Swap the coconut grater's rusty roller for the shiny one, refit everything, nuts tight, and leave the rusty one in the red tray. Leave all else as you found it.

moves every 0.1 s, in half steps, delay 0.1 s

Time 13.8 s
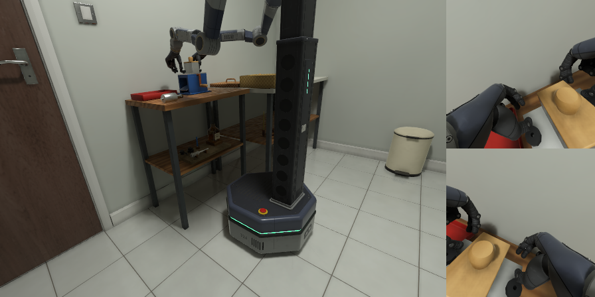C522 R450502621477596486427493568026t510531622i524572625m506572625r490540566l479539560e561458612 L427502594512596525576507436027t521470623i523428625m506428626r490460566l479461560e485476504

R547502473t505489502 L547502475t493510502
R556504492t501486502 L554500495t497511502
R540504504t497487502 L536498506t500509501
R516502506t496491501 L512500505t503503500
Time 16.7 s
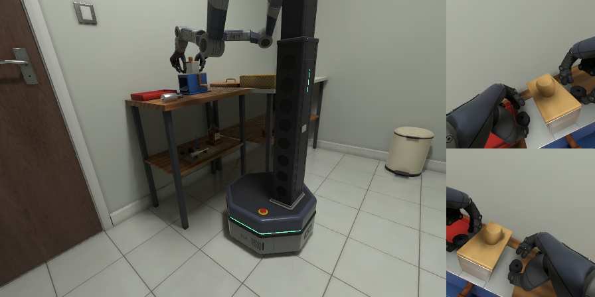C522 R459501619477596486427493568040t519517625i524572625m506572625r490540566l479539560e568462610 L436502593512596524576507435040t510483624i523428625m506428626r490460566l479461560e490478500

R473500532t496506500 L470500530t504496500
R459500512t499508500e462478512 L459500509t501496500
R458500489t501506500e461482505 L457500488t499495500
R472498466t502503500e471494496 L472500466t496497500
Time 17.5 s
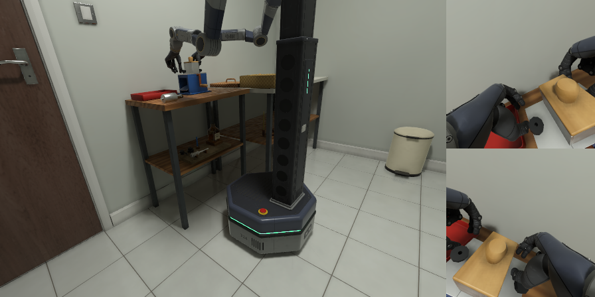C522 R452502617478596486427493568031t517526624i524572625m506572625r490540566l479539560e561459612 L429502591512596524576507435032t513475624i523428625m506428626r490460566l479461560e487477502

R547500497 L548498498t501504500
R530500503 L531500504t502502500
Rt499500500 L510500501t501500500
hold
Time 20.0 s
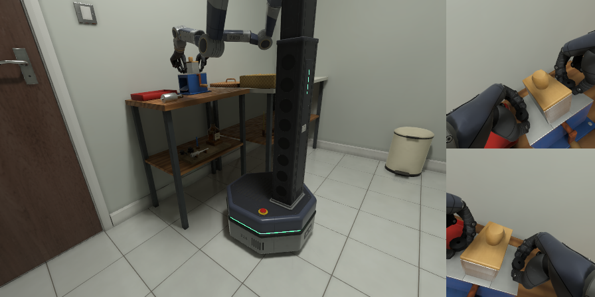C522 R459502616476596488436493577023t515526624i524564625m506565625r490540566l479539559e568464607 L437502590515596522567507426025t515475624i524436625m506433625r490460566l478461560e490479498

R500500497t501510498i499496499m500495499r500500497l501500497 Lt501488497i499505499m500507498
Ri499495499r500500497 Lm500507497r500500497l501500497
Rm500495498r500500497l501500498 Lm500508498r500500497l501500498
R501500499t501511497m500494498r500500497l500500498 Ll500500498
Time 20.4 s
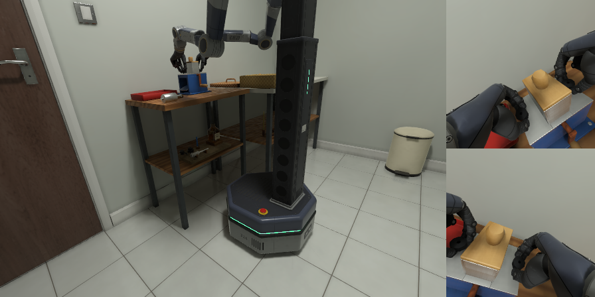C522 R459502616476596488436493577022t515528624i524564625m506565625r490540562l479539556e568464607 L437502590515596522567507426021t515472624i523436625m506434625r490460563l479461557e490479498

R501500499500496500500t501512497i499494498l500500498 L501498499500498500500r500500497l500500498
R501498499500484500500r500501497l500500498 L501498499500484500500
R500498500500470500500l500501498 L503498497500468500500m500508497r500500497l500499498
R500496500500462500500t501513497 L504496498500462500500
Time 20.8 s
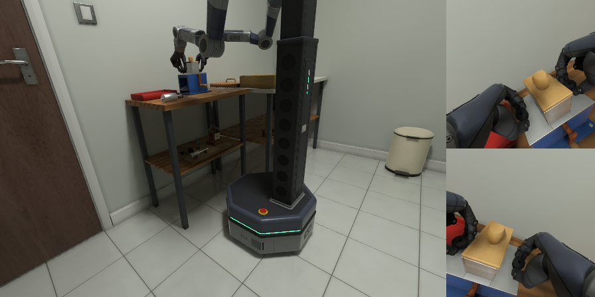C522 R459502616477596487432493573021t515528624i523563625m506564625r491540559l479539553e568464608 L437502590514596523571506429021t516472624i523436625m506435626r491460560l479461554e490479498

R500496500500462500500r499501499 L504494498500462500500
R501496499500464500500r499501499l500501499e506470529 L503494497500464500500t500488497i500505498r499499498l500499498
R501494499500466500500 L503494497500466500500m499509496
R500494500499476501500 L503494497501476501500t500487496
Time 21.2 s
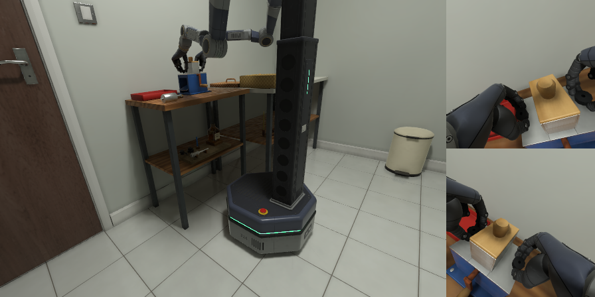C522 R459502616482597481414494551021t515528624i523563625m506564625r490541557l479540552e571459614 L437501590508596526588506452021t516472624i523436625m507435626r490460558l479460552e493479499

R501494499499486501500r500501499l500501499 L501494499501486501500r500498499l500499499
R501494499501492501500 L503494497500492500500
R503492497 L503492497
R511478497500498500500 L508478491500498500500
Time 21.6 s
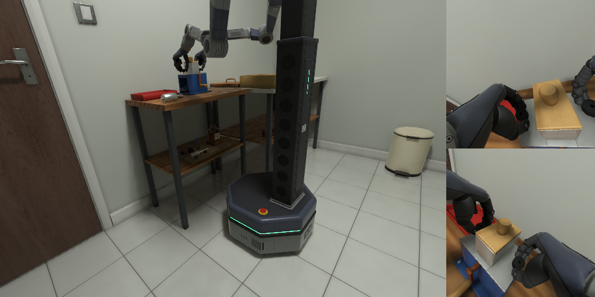C522 R459501616484596479408493539021t515528624i523564625m506565625r490542556l478542551e571456616 L437501590504596527593507464020t515472624i524437624m506435625r490458556l478458551e494479500

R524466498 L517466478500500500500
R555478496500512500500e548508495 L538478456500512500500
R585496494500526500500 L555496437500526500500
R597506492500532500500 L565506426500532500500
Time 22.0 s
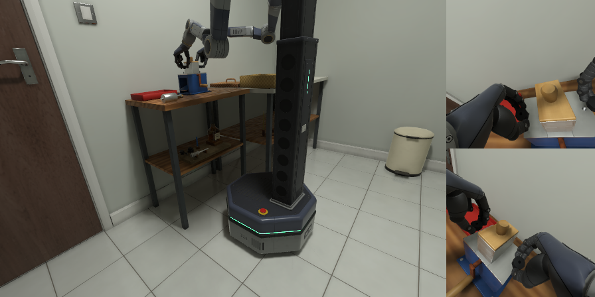C522 R465496616483596479409493542021t515528624i523564625m506565625r490542556l478542551e577456617 L441496586504596527592507462020t515472624i524437624m506435625r490458556l478458550e496480496

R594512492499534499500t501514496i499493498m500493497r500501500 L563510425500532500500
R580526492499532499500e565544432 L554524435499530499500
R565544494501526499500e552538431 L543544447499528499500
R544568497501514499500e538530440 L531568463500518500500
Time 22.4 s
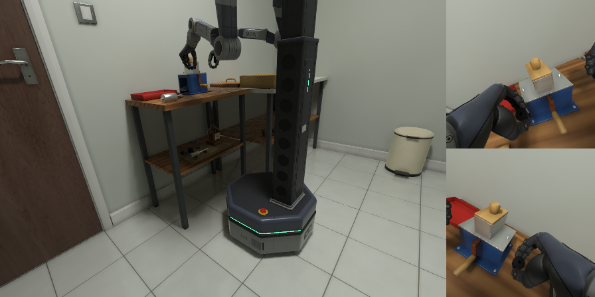C522 R485499615478596484422493563021t515528624i524563625m506564625r490543556l478542551e594467603 L455499570510596525580507441019t516471624i524438624m506435625r490458556l478458550e508483480

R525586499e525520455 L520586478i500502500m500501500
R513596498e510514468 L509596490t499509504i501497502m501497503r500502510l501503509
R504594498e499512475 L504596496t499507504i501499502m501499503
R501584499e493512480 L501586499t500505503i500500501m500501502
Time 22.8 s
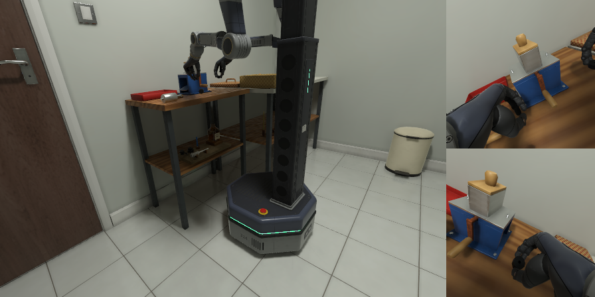C522 R492517615477596485426493567021t515528624i524563625m506564625r490543556l478542551e601472592 L460516565512596524576507435004t515461621i523441624m506443623r490458558l478459552e516483471

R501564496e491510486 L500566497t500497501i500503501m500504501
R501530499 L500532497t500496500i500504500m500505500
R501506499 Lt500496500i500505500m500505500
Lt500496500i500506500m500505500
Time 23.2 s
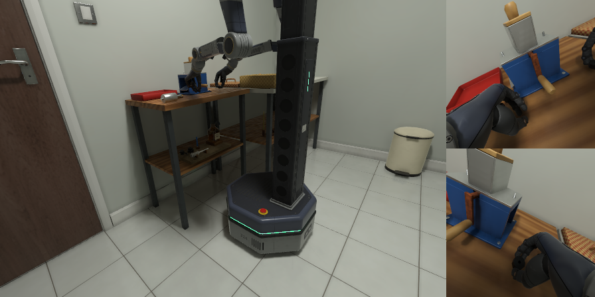C522 R492531615478596485426493567021t515528624i524563625m506564625r490543556l478542551e599474589 L460531565512596524576507435005t515464624i524442626m506445626r490460566l479461559e517482470

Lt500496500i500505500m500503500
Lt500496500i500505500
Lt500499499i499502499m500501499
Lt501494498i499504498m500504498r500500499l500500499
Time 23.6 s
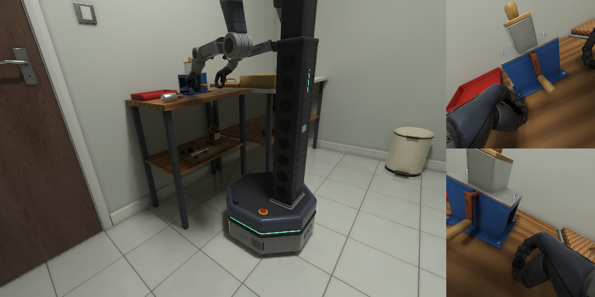C522 R492531615478596485426493567021t515528624i524563625m506564625r490543556l478542551e599474589 L460531565512596524576507435000t515460624i524448626m506449626r490460566l479461559e517482470

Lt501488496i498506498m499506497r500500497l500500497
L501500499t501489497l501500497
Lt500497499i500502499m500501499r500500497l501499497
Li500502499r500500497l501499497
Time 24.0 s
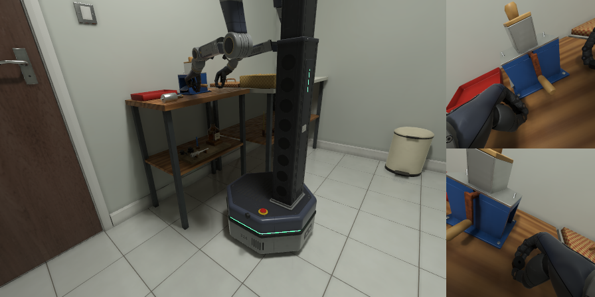C522 R492531615478596485426493567021t515528624i524563625m506564625r490543556l478542551e599474589 L460531565512596524576507435000t515458624i523450625m506450625r490460563l479461557e517482470

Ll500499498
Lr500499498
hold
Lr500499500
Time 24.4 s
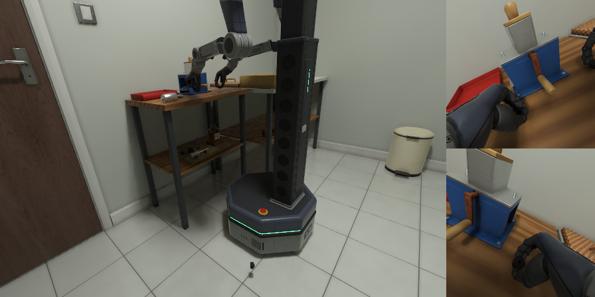C522 R492531615478596485426493567021t515528624i524563625m506564625r490543556l478542551e599474589 L460531565512596524576507435000t515459624i524450625m507450625r490459560l479460554e517482470

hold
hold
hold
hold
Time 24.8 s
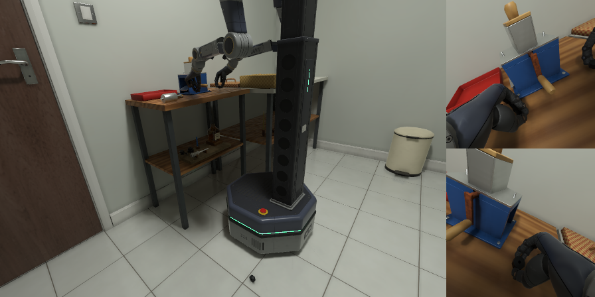C522 R492531615478596485426493567021t515528624i524563625m506564625r490543556l478542551e599474589 L460531565512596524576507435000t515459624i524450625m507450625r490458560l479460554e517482470

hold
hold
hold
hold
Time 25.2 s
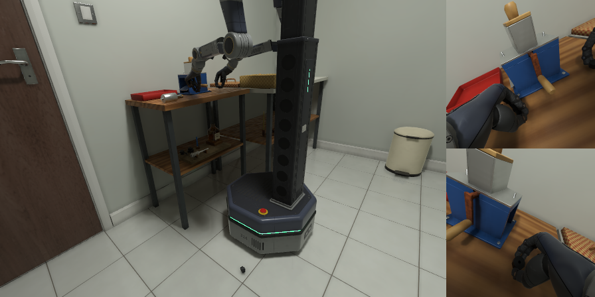C522 R492531615478596485426493567021t515528624i524563625m506564625r490543556l478542551e599474589 L460531565512596524576507435000t515459624i524450625m507450625r490458560l479460554e517482470

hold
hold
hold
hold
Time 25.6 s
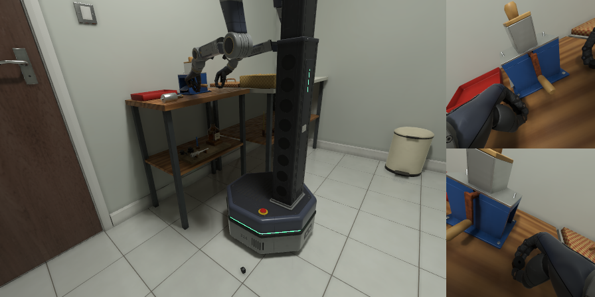C522 R492531615478596485426493567021t515528624i524563625m506564625r490543556l478542551e599474589 L460531565512596524576507435000t515459624i524450625m507450625r490458560l479460554e517482470

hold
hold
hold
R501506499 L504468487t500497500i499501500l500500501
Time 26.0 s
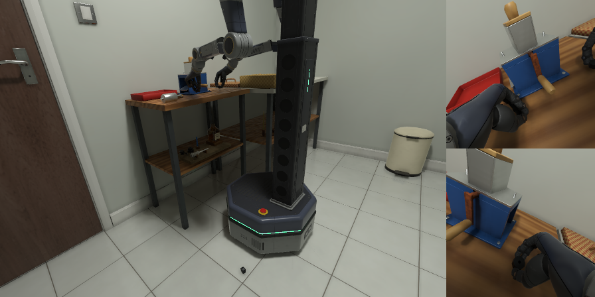C522 R492531615478596485426493567021t515528624i524563625m506564625r490543556l478542551e599474589 L460531565512596524576507435000t515459624i524450625m507450625r490458560l479460554e517482470

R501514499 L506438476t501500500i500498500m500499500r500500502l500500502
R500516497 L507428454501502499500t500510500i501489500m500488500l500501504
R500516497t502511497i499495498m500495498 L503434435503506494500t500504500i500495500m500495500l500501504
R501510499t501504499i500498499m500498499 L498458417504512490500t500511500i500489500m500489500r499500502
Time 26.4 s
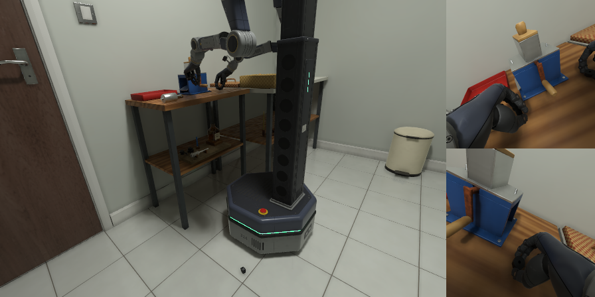C522 R492534615478596485426493567021t515528624i524563625m506564625r490543556l478542551e599474588 L461518558513596525575507434003t515463624i524444625m507444625r490459562l479461557e520481467

R501504499t500499500i500501500m500501500 L492484403505516486500t500504500i499496500m500496500
R500500497500502500500t499498500i500502500m500502500 L489500397508518486500t500510500i500489500m500489500r500500502
R500494497t499497500i500503500m500503500 L487506396508518486500t500503500i500496500m500497500
R501468499t500496500i500504500m500504500 L486508397508518486500t500508500i500492500m500492500r500500501
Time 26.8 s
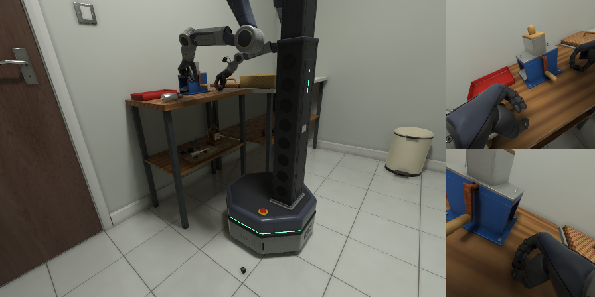C522 R492535615478596486427493568025t515526624i524566625m506566625r490543556l478542551e598475588 L459515537525593527568503426021t515471624i524435625m507434625r490459564l478461559e528479463

R503440500499500499500t500496500i500505500m500505500r500499502l500499502 L486508397508518486500t500503500i500497500m500497500r500501501
R511428500495500493500t500495500i500507500m500506500r500499504l500499503 L486508397507516487500t500507500i500494500m500494500
R518426498492496485500t500497500i500504500m500504500r500498507l501498506 L487508399505516486500t500504500i500497500r500501501
R525432496488494478500t500495500i500506500m500505500l500499503 L487508399505518486500t500505500i500495500m499495500
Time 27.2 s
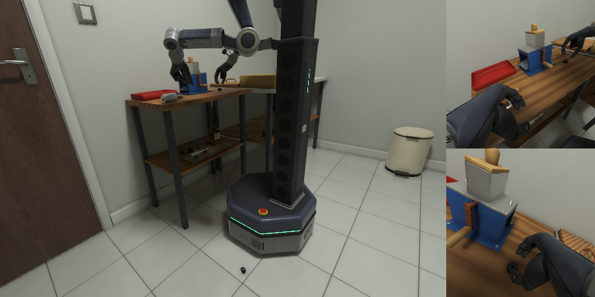C522 R493522615481597483427497568036t515521624i524572625m506572625r490542559l478541553e600473590 L456516514537588528558502419033t515477624i524429625m507429625r490459565l478461559e527481470

R528444496486492474500r500500504e489462566 L487508404505518486500
R521462498488494481500t500494500i500506500m500506500r500500502l500500502e489468550 L492504435504512490500t500504500i500496500m500497500
R513480498494498489500m500504500r500500502 L497502470503506494500
R510488498495498493500 L501502484500504497500
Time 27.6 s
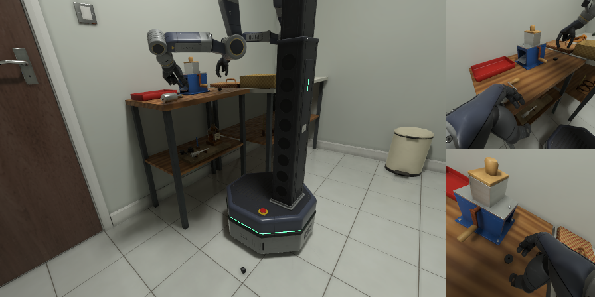C522 R498512614497597474425515564047t515516624i524578625m506578625r490541564l478540557e599466602 L454517497547584528550501413042t515481624i524424625m506425625r490460566l478461559e513483482

R508488497497498494500r500499502l500500502 L499500486499504499500
R507490498497498494500 L498500487500502497500
R506490500497498494500 L498500487500502497500
R506490500497500494500l501499501 L498500487e487502499
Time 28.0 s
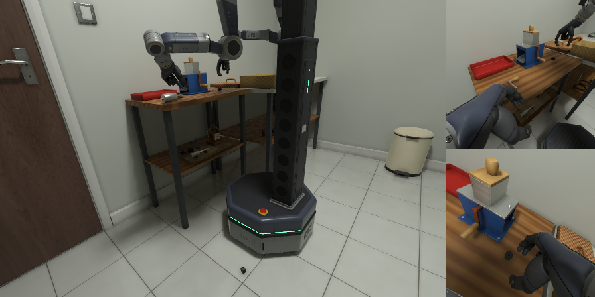C522 R500510613502596472425520563051t515514624i524579625m506580625r490540566l478540559e598464605 L454518495549583528548501412044t515483624i524424625m507424625r490460566l478461559e509483484

R507488498497500494500 L497500486500502500500e490502491
R508488497497498494500 L498500485501502499500e491500483
R508488497497498494500 L501500484501502499500e495500479
R513482498495498490500t500497500i500503500m500503500 L502502486500502497500e498500482
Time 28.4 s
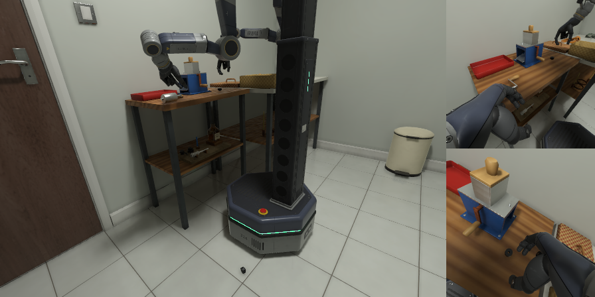C522 R502507613506595470425525561051t515514624i524579625m506580625r490540566l479539560e597463607 L453518492550582527547500412044t515483624i524424625m507424625r490460566l478461559e506483483

R523466499489496482500 Le498500490
R527454497485494475500t500496500i500504500m500504500
R527456497486492477500
R521468498489494482500
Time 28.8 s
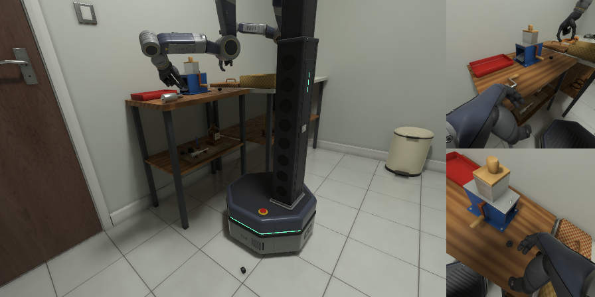C522 R507500613521590462428540556058t515511624i524583625m506583625r490540566l479539560e594457613 L453518490551582527546500411044t515483624i524424625m507424625r490460566l478461559e506483480

R513484498495498490500
hold
hold
hold
R501500499
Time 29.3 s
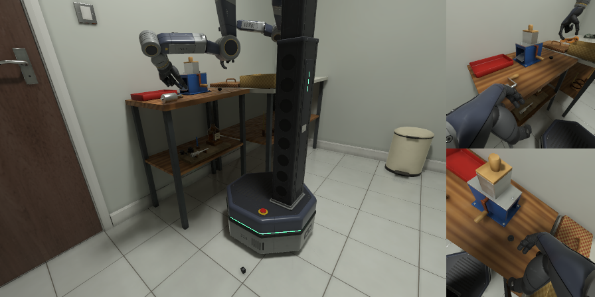C522 R509497612527588460429546554059t515510624i524584625m506584625r490540566l479539560e591454617 L453518491551582527546500411044t515483624i524424625m507424625r490460566l478461559e506483480

hold
L500500500
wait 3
Lt500502501i499497501m500502499
Lt500510502i497488502m499515491
Lt500520501i495479500m498528474
Lt500525498i494476497m500528457
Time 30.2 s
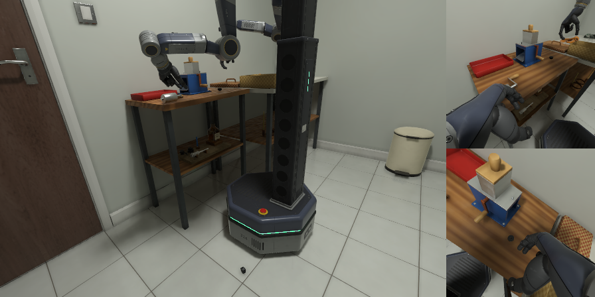C522 R509497612527588460429546554059t515510624i524584625m506584625r490540566l479539560e591454617 L453518491551582527546500411049t515489626i522415627m506434619r490460566l478461559e506483480

Lt501520497i498483497m499516465
Li498491498
Lt500504499i497498499m501502493
Lm501500494
